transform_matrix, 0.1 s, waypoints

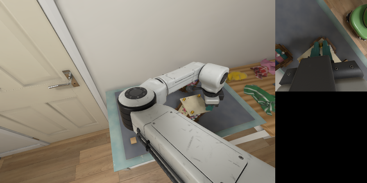R 682 -253 186, -19 -33 -93, -87 50 0, 12. Base. Camera 514 176 680, 58 -15 -80, -26 -97 0
matrix: -0.460 -0.868 -0.187 0.682 -0.804 0.496 -0.328 -0.253 0.377 -0.001 -0.926 0.186; gripper: 0.012
base: 0.000 0.000 0.000

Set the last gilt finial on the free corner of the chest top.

matrix: -0.457 -0.870 -0.183 0.683 -0.808 0.492 -0.325 -0.253 0.373 0.000 -0.928 0.187; gripper: 0.021
